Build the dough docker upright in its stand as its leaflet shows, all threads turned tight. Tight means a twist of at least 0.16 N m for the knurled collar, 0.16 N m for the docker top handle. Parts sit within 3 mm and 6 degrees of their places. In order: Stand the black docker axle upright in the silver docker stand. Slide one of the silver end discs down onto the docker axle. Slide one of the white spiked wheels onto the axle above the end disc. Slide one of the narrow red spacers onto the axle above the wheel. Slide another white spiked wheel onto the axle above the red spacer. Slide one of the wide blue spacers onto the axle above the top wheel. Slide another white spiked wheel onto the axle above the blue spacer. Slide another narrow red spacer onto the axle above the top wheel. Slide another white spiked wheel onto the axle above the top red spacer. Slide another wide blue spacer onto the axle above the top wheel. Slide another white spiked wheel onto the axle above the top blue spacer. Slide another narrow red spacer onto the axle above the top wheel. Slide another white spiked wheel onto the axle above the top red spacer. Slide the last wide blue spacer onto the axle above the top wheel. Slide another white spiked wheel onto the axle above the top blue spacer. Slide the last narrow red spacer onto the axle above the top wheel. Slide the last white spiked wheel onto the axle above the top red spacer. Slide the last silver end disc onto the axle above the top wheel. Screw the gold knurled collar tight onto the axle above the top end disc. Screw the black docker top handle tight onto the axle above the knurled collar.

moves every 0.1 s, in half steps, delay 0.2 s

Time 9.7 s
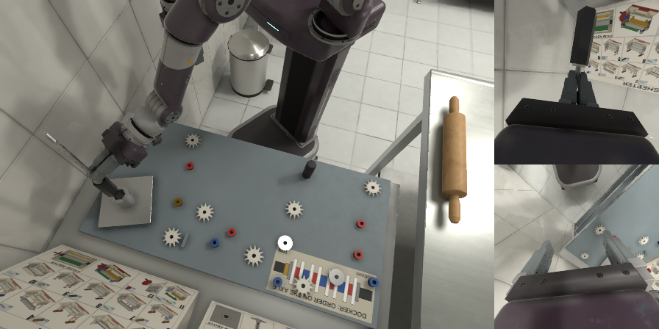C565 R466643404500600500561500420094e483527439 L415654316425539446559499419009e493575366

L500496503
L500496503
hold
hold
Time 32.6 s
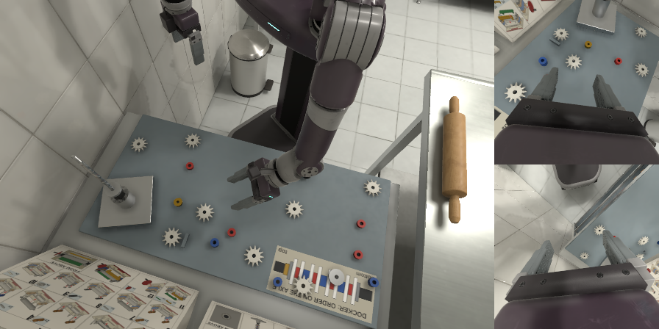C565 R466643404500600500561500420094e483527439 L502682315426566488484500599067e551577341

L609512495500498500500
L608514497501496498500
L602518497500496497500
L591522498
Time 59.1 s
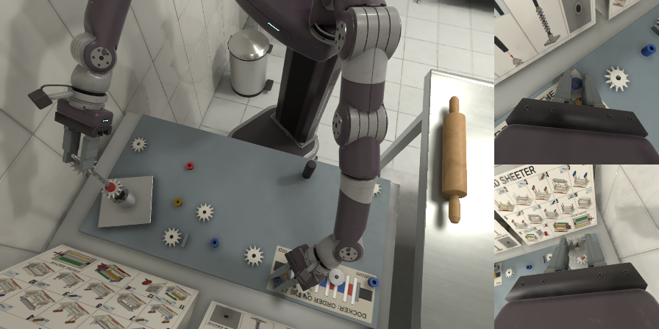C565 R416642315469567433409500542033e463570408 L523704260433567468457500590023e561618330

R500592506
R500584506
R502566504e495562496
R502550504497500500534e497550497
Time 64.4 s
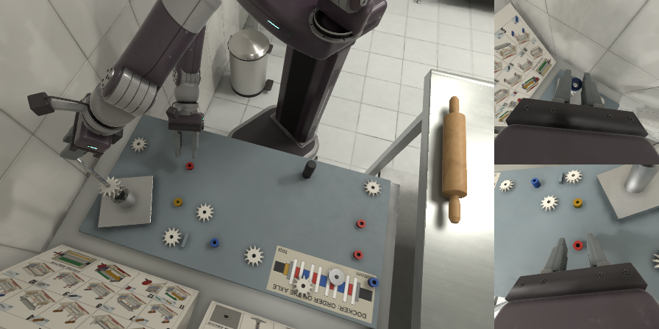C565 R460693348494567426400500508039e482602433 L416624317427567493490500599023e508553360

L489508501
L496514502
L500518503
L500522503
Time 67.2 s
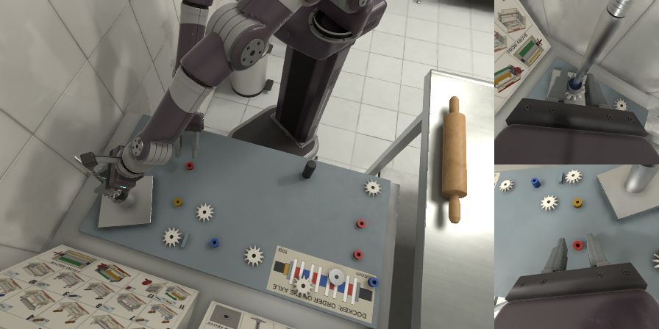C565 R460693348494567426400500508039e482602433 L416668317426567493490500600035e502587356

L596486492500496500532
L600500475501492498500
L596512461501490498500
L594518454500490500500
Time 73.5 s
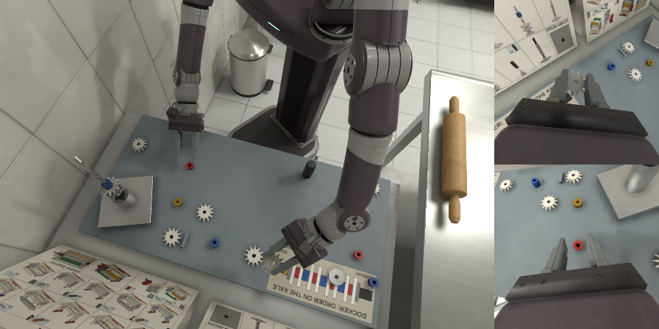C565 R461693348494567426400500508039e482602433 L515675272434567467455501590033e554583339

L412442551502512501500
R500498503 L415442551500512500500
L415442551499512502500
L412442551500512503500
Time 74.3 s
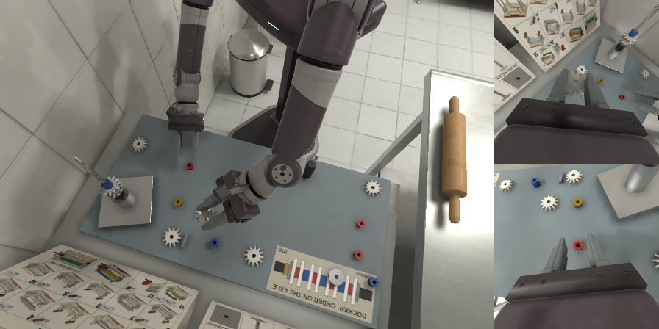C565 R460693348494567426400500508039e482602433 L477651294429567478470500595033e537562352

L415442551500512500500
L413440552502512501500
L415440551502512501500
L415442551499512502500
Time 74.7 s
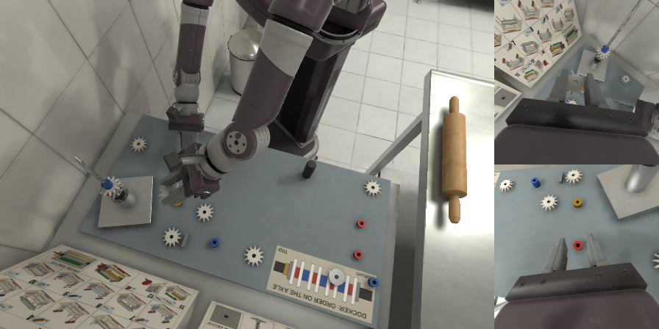C565 R460693348494567426400500508039e482602433 L456637306428567485480500598033e529554358

L417444548499510502500
L421450543502510501500
L424458537502508501500
L438472521500506500500
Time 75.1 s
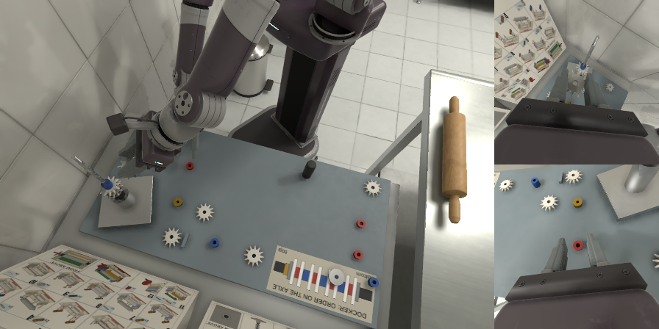C565 R460693348494567426400500508039e482602433 L439627315427567490487500599033e521549362

L454486508
L477496502
L494498500
L502496501
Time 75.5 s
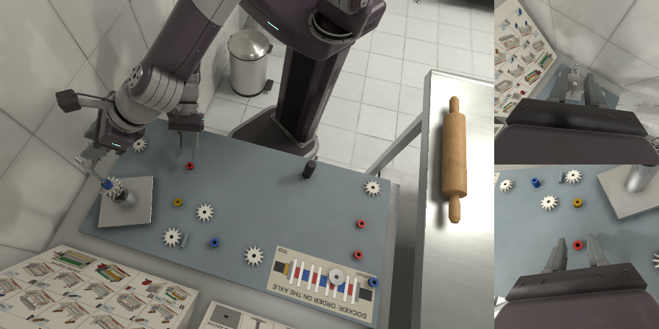C565 R460693348494567426400500508039e482602433 L427623319427568493490500600033e515549362

L503496503499500502500
hold
hold
hold
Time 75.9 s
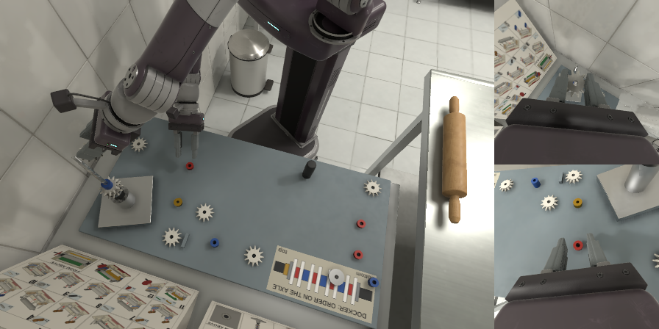C565 R460693348494567426400500508039e482602433 L426622318426567493490500600033e515549362

hold
L502500501
hold
hold
L502498504
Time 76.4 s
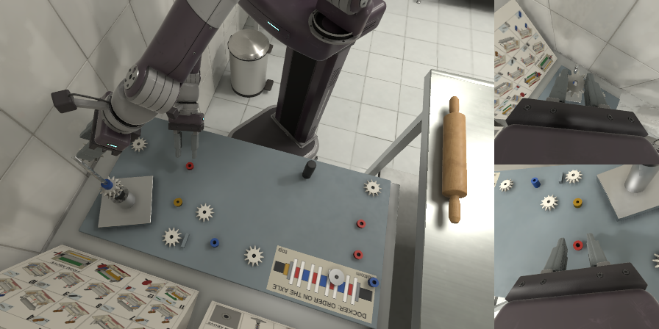C565 R460693348494567426400500508039e482602433 L427623318426567493490500600033e515549362

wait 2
R501514490e494514482 L480498502e498500499
R503532479 L459498499
R501534480e491528471 L451502495
R499528489e494520476 L456502497e481512494
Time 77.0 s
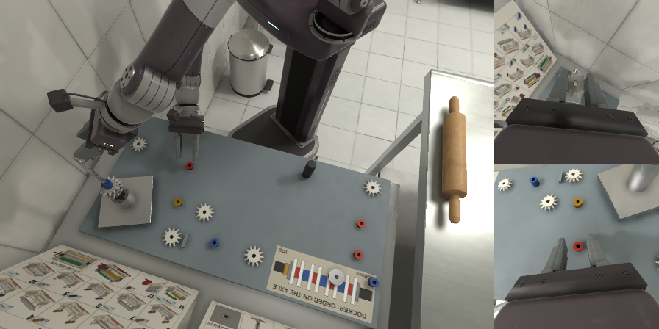C565 R461697345494567426400500508039e481605430 L422623318426567493490500600033e512551361

R503522497e496518486 L469502500
R503518503e496516492 L482506503e487512494
R502512504e495510493 L492512504
R500506503500500500480 L499518502
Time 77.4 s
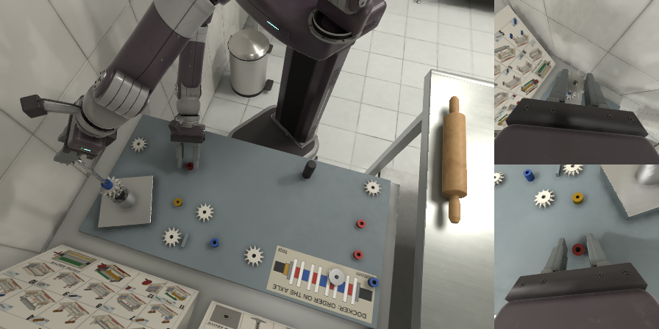C565 R461703344494567426400500508039e480609426 L415625317426567493490500600033e506554360

L502524501
L502524501
L500522503
L502518504
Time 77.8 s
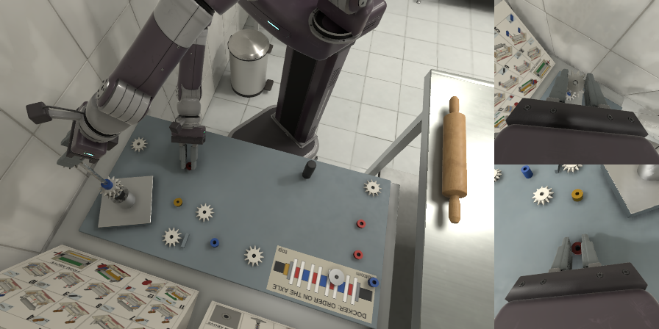C565 R461704344494567426400500508022e480610426 L414630317426567493490500600033e505558359

L502516504
L502514501
L502508501
hold
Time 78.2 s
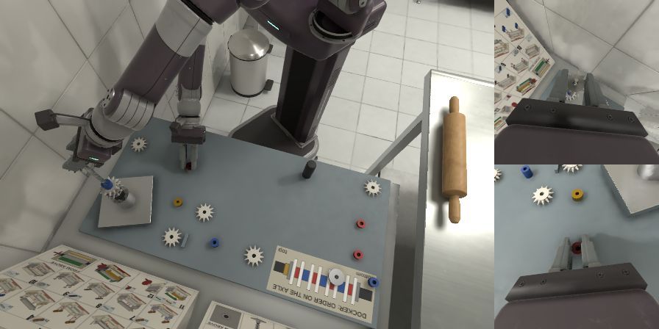C565 R461704344494567426400500508022e480610426 L414634317426567493490500600033e505561358

L502498504
hold
L502502504
L500526503
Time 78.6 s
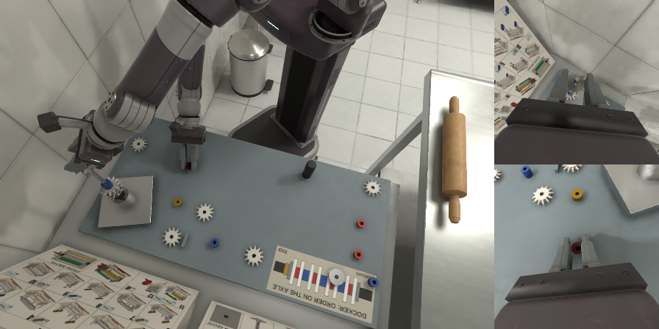C565 R461704344494567426400500508022e480610426 L414634317426567493490500600033e505561358

L500556503
L502574501
L502580501
L503576503
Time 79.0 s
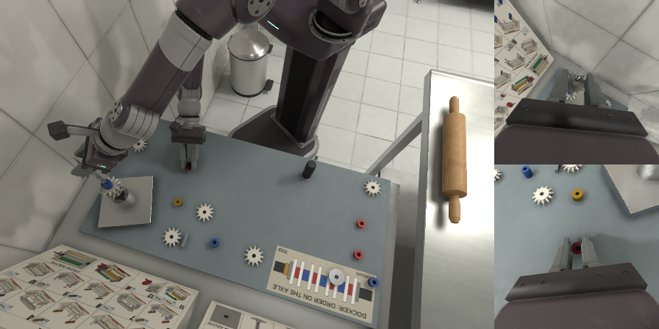C565 R461704344494567426400500508022e480610426 L414645317426567493491500600033e503569357

L503568503
L503554503
L502540501499498502534
L500520503
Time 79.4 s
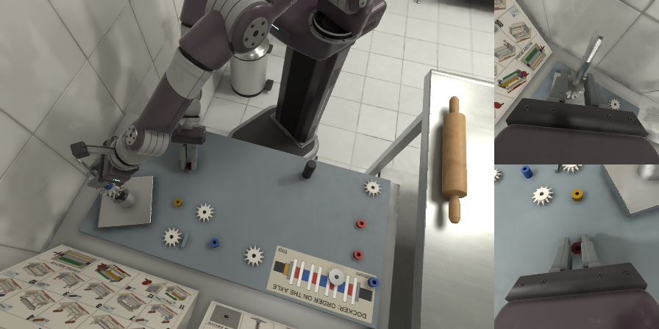C565 R461704344494567426400500508022e480610426 L414661317426567493491500600033e502581356

L502504504500500500500
hold
R502494501 L506496502
R502472501e495468490 L532490506e528500511
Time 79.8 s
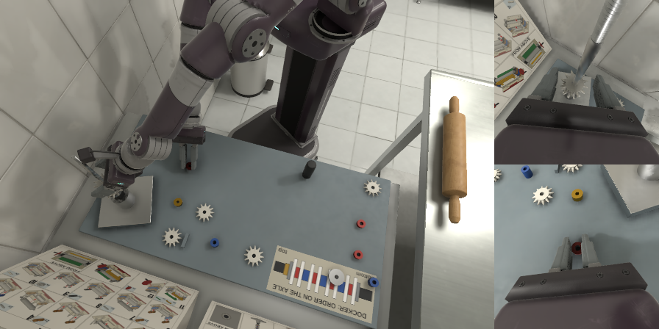C565 R461704344494567426400500508022e480610426 L414664317426567493490500600067e502584356

R500444503 L562484508
R502416501 L589478507500498500500
R503400503 L603482506500496500500
R502392501 L605490494500492500500
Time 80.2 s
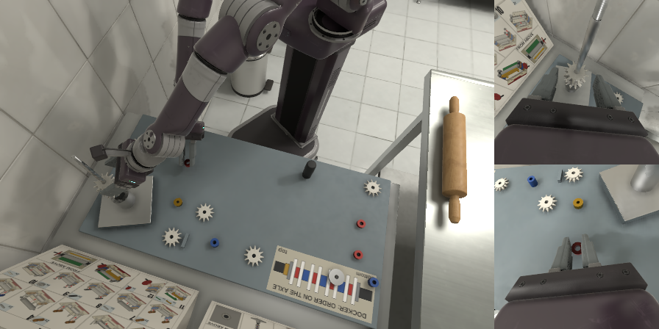C565 R460693344494567426400500508022e480599426 L426661318426567492489500599067e511580359

R500390500 L606500483501488498500
R500392500 L607508476501486498500
R502392501 L607510476500486500500
R502390501 L607508476500484500500
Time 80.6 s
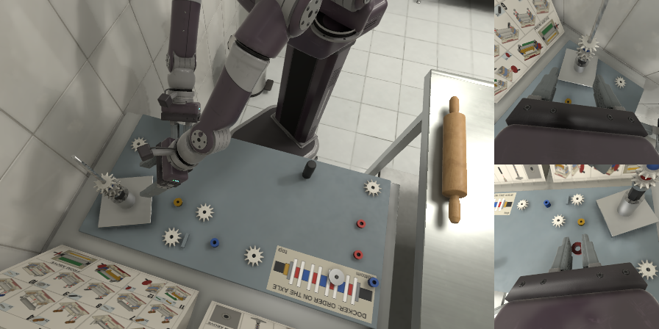C565 R461669344494567426400500508022e481578429 L450660314427567486481500598067e525574361

R499388502500500500500 L607506476501484498500
R499388502 L607508476501484498500
R499388502 L609508474498484499500
R494390498 L609508474498482499500
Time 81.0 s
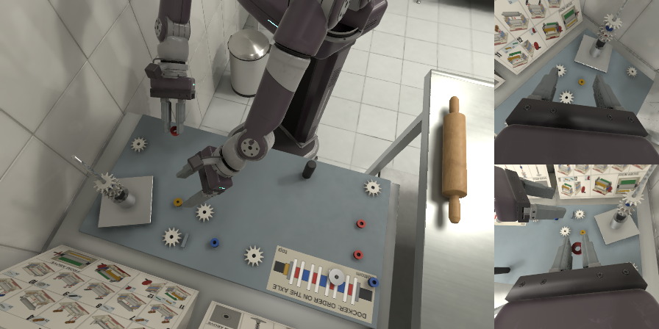C565 R461645344494567426400500508022e483558433 L473662309429567478470500595067e537572362

R485394496500504500500 L609508474501482498500
R463406487501510498500 L610508475501484498500
R441424476501514498500 L609508477498484499500
R416456466500520500500 L609508474498484499500
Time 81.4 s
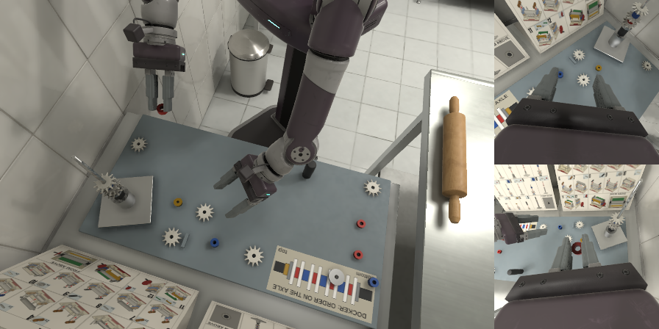C565 R457622342492567426401500511022e483539434 L497664303432567469458499591067e547569359

R402484461500526500500 L609510477501482498500
R396494459499528502500 L608510484501482498500
R397498460499528502500 L610512491500482497500
R412512465499524502500 L612514501498480499500
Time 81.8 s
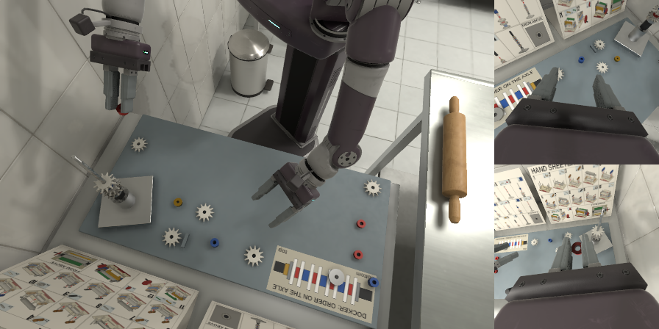C565 R436617333479567429404500529022e474538425 L521667297437567461447500585067e558569357

R429528466499518502500 L613516509500478500500
R454518461 L606516517501478498500
R473504461499504502500e488548474 L600518524500478497500e563486467
R485496471e496538486 L599522534498478499500e566492475
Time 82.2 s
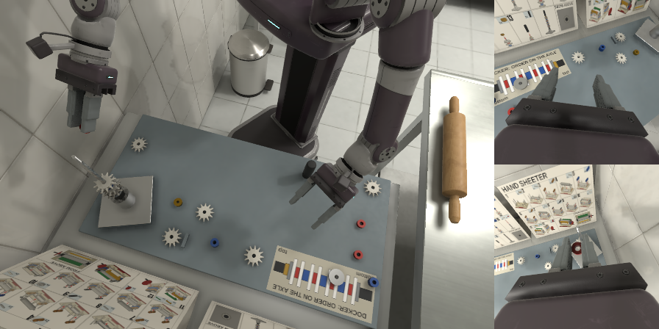C565 R421622326471567432408501540022e467546416 L545670298443567452435500576067e570570358

L600526543501476498500e560508509
L598522549501476498500e557512525
L594526559501476498500e559518532
L593526561500476500500
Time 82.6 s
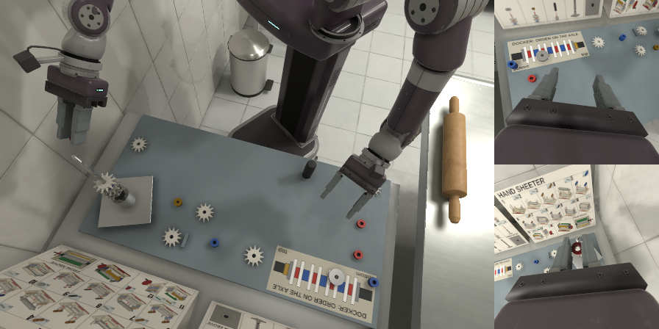C565 R419622321470567432409500541022e466550415 L566675307453567442423500563067e584570358

L593528558500474500500
L593528558501474498500
L593528561501476498500
L588530557501478498500
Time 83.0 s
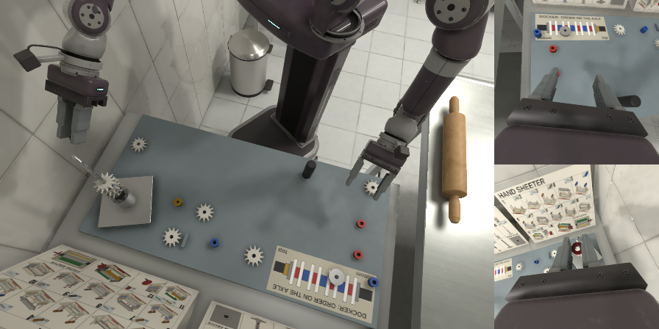C565 R419622321469567432409500541022e466550414 L587681319464566434412500548067e597575367

L579532552501478498500
L554536535501484498500
L525538516
L509528508
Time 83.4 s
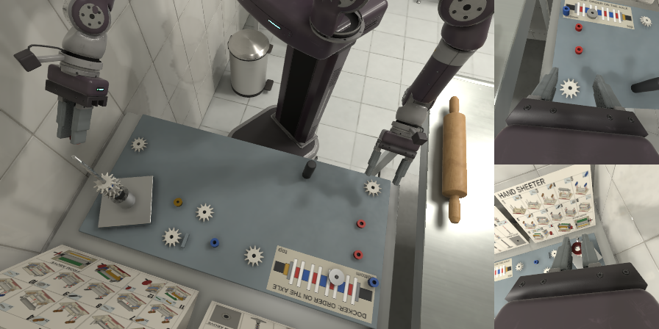C565 R419622322469567432409500541022e466550414 L603689329474566430406500535067e606583376

L505512504501498498500
hold
hold
hold
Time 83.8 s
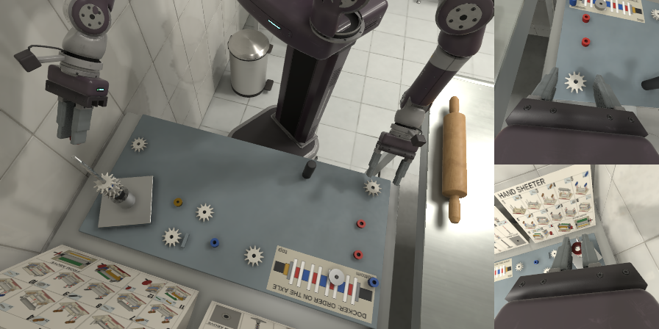C565 R419622321469567432409500541022e466550414 L604693330475567430406500534067e607586377

hold
R495500490 L492518494
R488502477 L486534486
R488506474 L489536485
R488506477 L494532492
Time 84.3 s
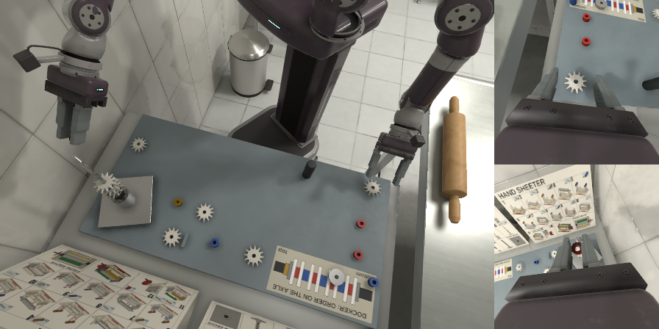C565 R418622320469567432409500541022e465554413 L603696329475567430406500534067e607590375

R490506484 L496524499
R495508493 L499514504
R498512499 L502508504
R502518501 L500506503500500500464
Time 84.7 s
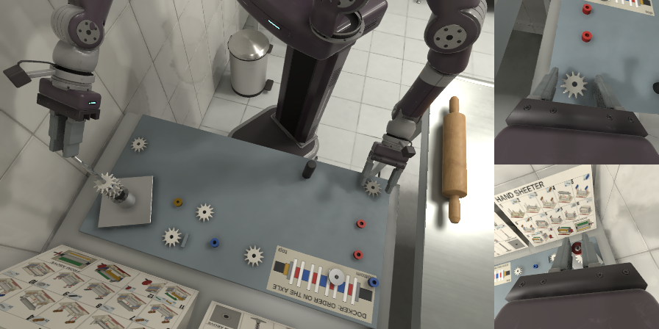C565 R416624315470567433409500541022e464560410 L601702327475567430406500534067e606596373

R500524503
R500526503
R500522503
R500520503
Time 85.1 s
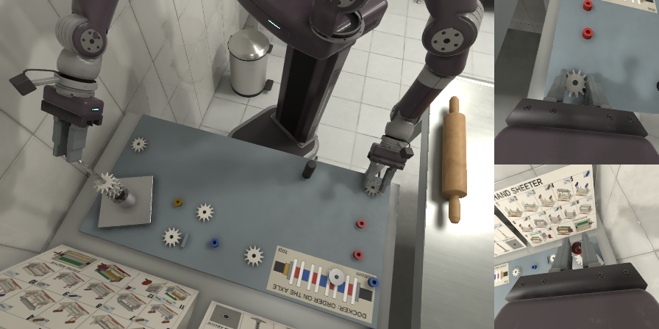C565 R416629314469567432409500541022e464563409 L601704327475567430406500534035e607597373

R500516503
R500514503
hold
hold
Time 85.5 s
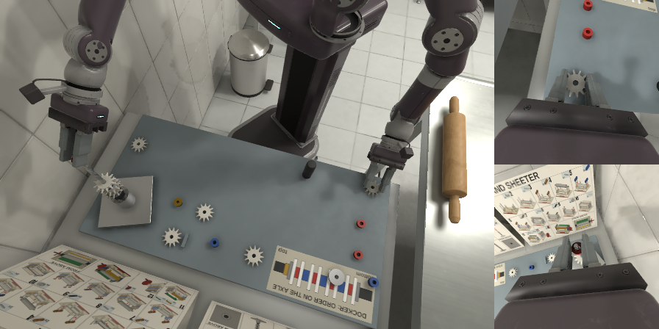C565 R416633314469567432409500541022e463565409 L601704327475567430406500534035e607597373

R499498504
hold
hold
R500538503
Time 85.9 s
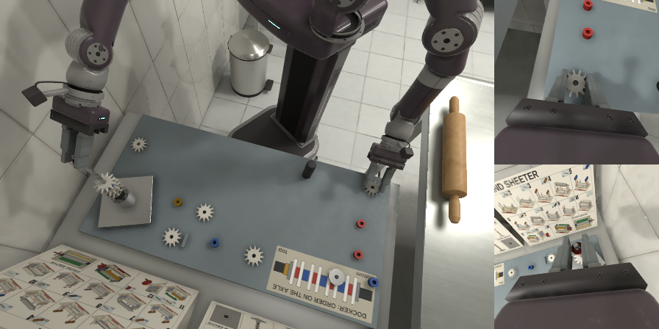C565 R416634314469567432409500541022e463566409 L601704327475567430406500534035e607597373

R500578503
R500594503
R500592503
R500578503
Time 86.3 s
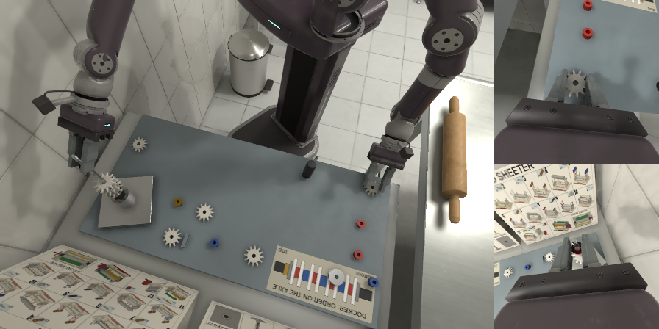C565 R416645314470567432409500541022e462575407 L601704327475567430406500534035e607597373

R500556503499500502513
R500530503
hold
hold
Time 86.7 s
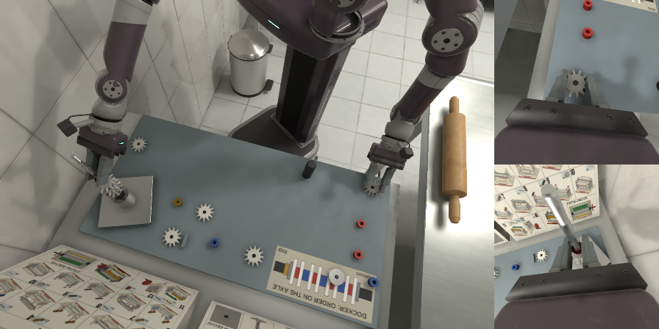C565 R416661314469567433409500541035e462586406 L601704327475567430406500534035e607597373

R502496504
R507494511498500499500e502484501 L500488500
R509492521e505474507 L499478502
R509490529500500500500e505472512 L497476503500502500500
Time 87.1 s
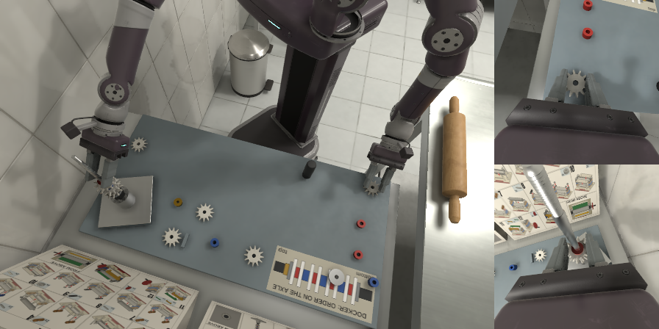C565 R416661314469567432409500541035e462585406 L601704327475567430406500534035e606596373

R510490532e507476516 L500476503
R512490529e509484518 L499476502
R513494540500498500500 L487466497499504502500
R514504561500494500500 L467452493499508502500
